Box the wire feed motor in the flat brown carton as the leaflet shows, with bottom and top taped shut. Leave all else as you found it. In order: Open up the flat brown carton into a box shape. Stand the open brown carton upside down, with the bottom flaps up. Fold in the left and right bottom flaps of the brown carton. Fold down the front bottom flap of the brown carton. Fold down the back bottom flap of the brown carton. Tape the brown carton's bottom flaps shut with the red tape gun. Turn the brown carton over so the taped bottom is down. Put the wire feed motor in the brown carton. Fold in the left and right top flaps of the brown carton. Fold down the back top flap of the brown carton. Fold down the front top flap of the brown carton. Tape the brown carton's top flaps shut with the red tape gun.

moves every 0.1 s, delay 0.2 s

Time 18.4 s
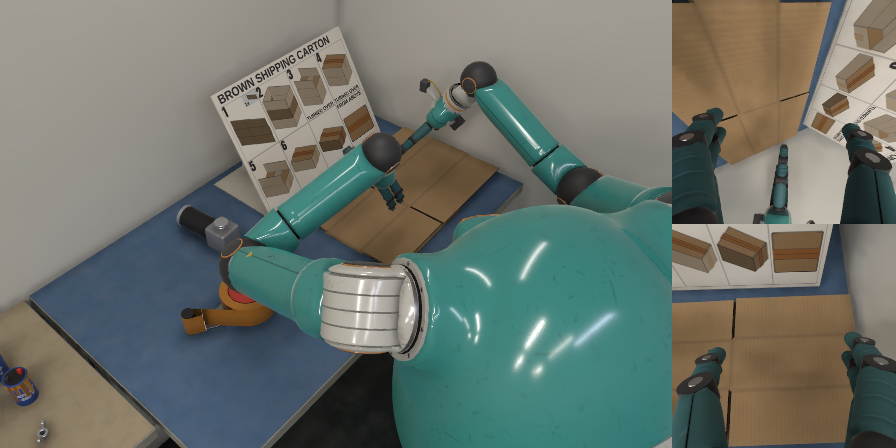C543 R548709547459584536563498578126t500425646i512574647m488574647e619691476 L521707505500576565431453555126t500575645i512426647m488426647e464689427

R516509507500496501500t500505500i500495500m500495500 L523505500t500493500i500507500m500507500
R531519514501491501500 L546511500t500488500i500512500m500512500
R533528517501490502500 L556513501t500488500i500512500m500512500
R522529517501490502500t500504500i500496500m500496500 L556512501t500490500i500511500m500511500
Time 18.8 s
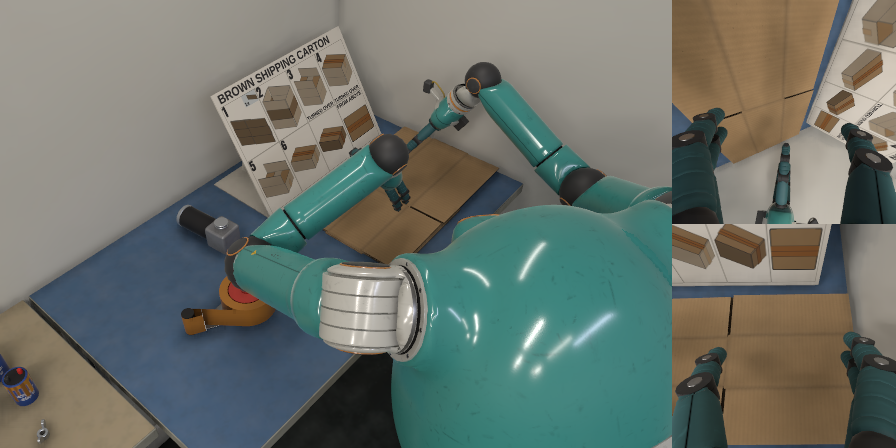C543 R554713550456583533557498582124t500429646i512570647m488570647e623692476 L530709505500576564431453555119t500569646i512432647m488432647e471691431

R506527513501493501500t500502500i500501500m500501500 L554512500t500493500i500511500m500511500
R494521509501497501500t500507502i500494501m500494501 L554512500t500495500i500511500m500511500
R493512504t500501500i500498500m500498500 L554512500t500495500i500511500m500511500
Rt500506501i500494501m500494501 L554513501t500494500i500511500m500511500
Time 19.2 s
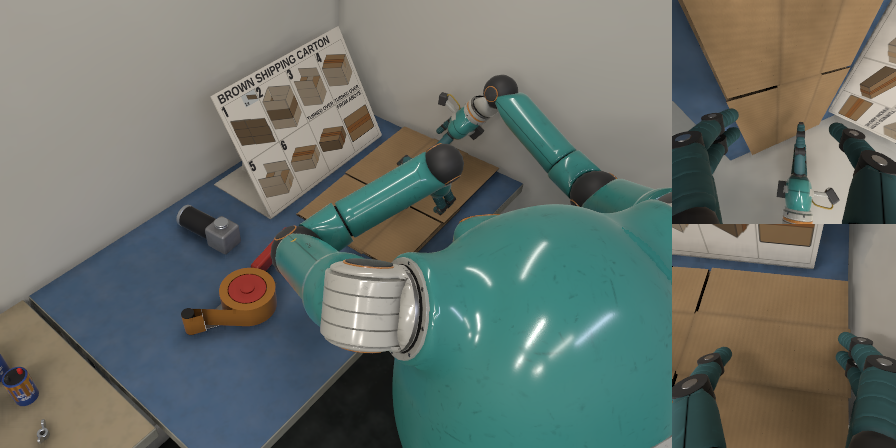C543 R558724556451582529549498587118t500433646i512568647m488568647e624693475 L554714506499576565431453555095t500558646i512446647m488446647e490692439

R500500500t500515502i500488502m500488502 L551516505t500493500i500511500m500511500e545503505
Rt500501500i500499500m500499500 L544521509t500492500i500511500m500511500
Rt500495499i500504499m500504499 L527523513t500491500i500512500m500512500
Rt500490497i500507498m500507498 L509521516t500491500i500512500m500512500
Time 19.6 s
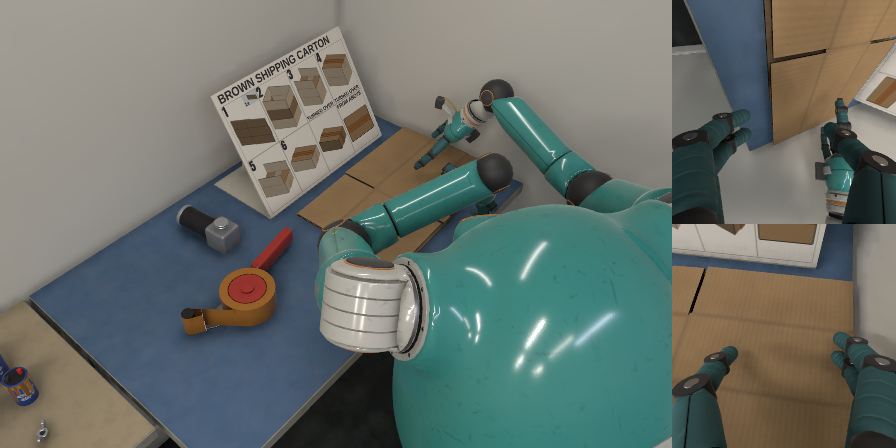C543 R558726556451582530549498587098t500443648i512558649m488558649e624693475 L576722507499577564431453555075t500551646i512458647m488458647e509693442

L500513512t500491500i500512500m500512500
Rt500498499 Lt500492500i500512500m500512500
Lt500489500i500513500m500513500
Lt500488500i500506500m500506500
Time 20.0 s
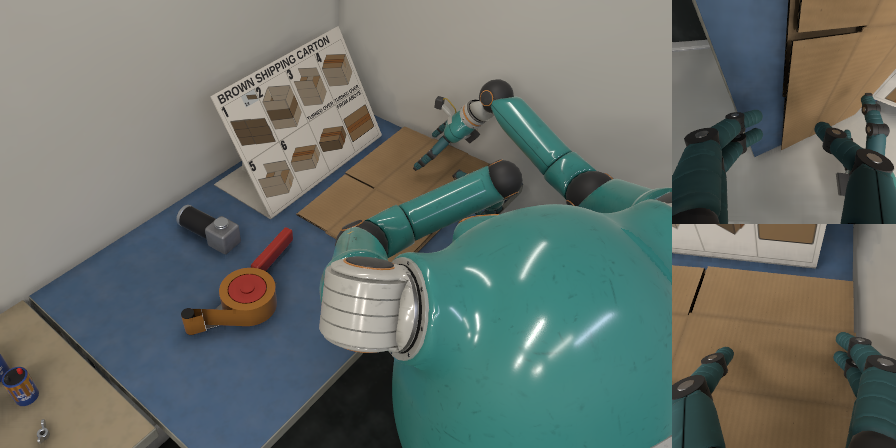C543 R558725556451582530549498587114t500434645i512565647m488565647e624693475 L579727512500576565431453555052t500541646i512472647m488472647e513693442

Lt500488500i500506500m500506500
Lt500487499
Lt500497499i500503499m500503499
L500501500t500490497i500510497m500510497
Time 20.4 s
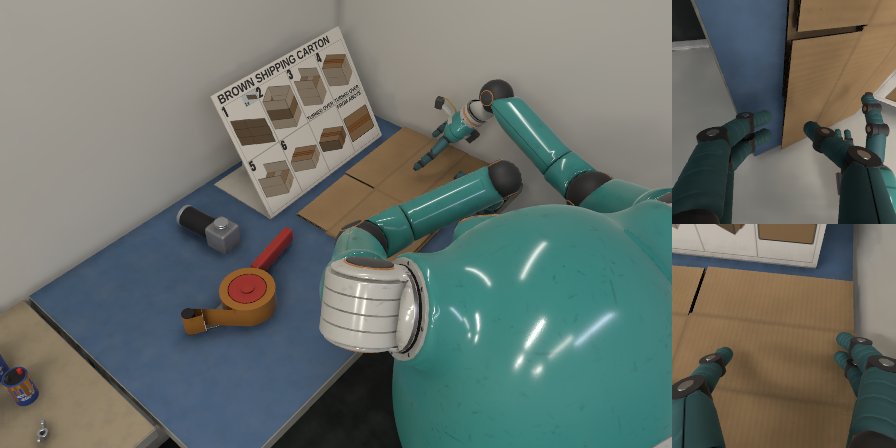C543 R558725556451582530549498587115t500433645i512565647m488565647e624693475 L579727512500576565431453555030t500527646i512480647m488480647e512693442

Lt500495500i500501500m500501500
L500500500t500496500
R499502501 L501501502t500500501i500497501m500497501
R498508501 L502506509498501498500t500500501
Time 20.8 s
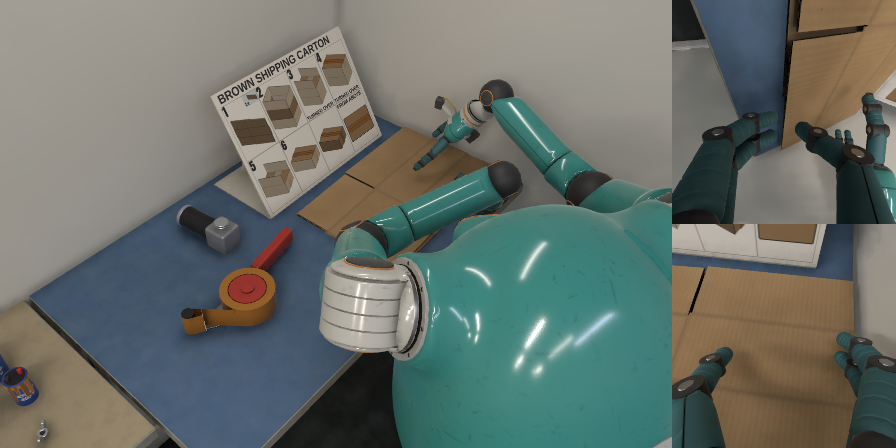C543 R558725556451582530549498587115t500433645i512565647m488565647e624693475 L579727512500576565431453555019t500520645i512484646m488484646e512693442

R497513502 L503511516497501497500t500499500i500499500m500499500
R496516503 L504513519497500496500
R497515502 L503511518498500496500t500499500
R498514501 L498507513
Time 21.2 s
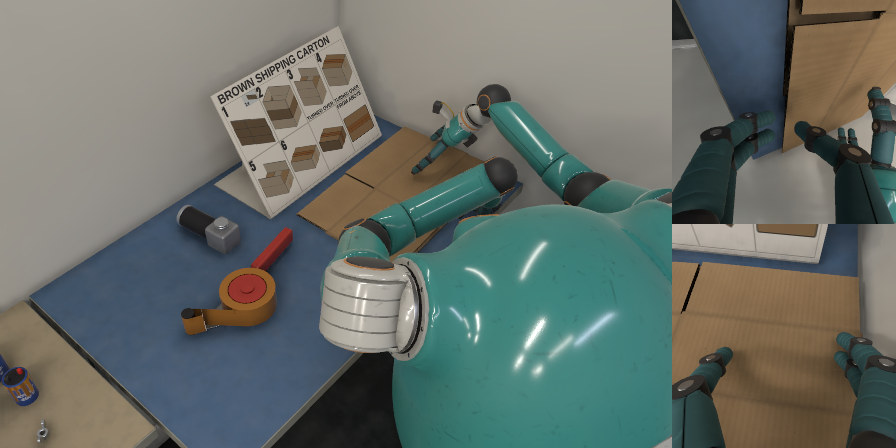C543 R556730557451582529549498587115t500433645i512565647m488565647e622693475 L580731518503578562430457557020t500520645i512482647m488482647e515692442

R500513500500499499500 L492503509
R500511499 L490502508500500500500
R500512499 L491500507501500502500
L497493504506500507500
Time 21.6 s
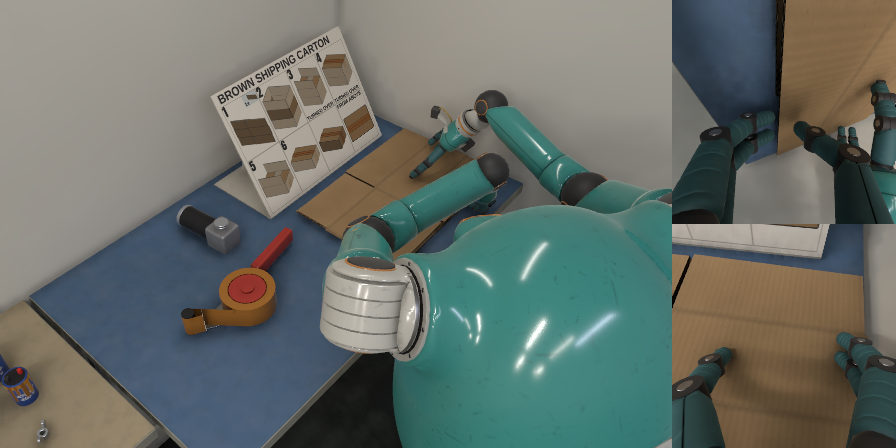C543 R556733557450581529548498588116t500432645i512565647m488566646e621693475 L578734522505579561429459558020t500519645i512482647m488482647e515691443

Rt500502501 L500487501510500513500
L501484501512500515500i500505499
L500483501513500515500
L499483502513500515500i500508498
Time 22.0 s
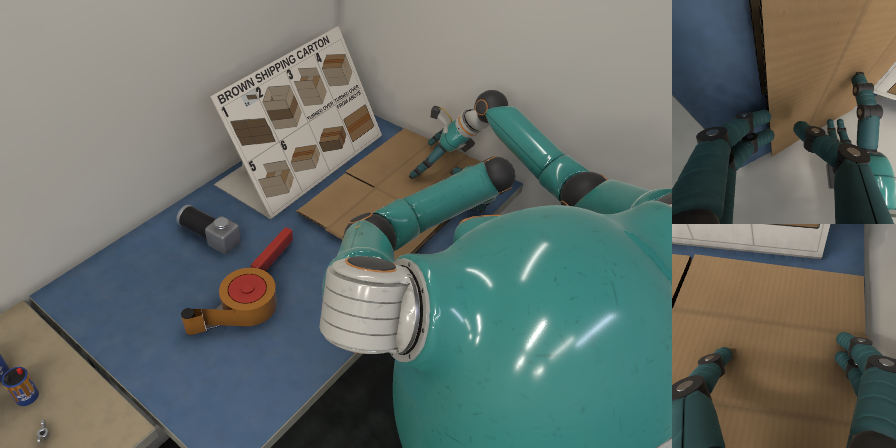C543 R556733557450581529548499588116t500433645i512565647m488566646e621693475 L578729522493571570437442552022t500519645i512477648m488482647e517689444

Rm500499501 L497483504512499515500i500510497
L494483506512499515500i500513496
L491483508512499514500i500517496
Rt500503501 L489484510511499512500i500519495
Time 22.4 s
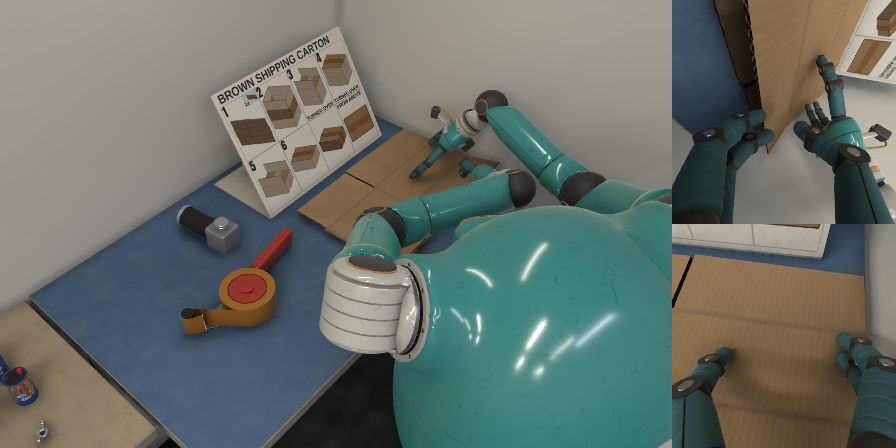C543 R556733557450581529548499588116t500433645i512565647m488566646e621693475 L577722523480555581452422540025t500519645i512471649m488482647e521687445

L489488509507499509500i500520495
L497496502501499503500i500518495
L506504494496499497500i500515496
Rm500498501 L510513490494500493500
